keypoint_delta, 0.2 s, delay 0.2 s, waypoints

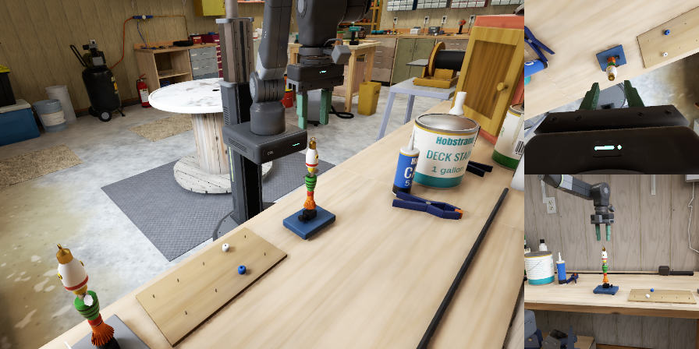R 105 209 626, 0 100 0, -90 0 -43, 45. Camera 495, -2 48 88, 100 4 0

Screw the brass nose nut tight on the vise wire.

R500460500500500500500500500
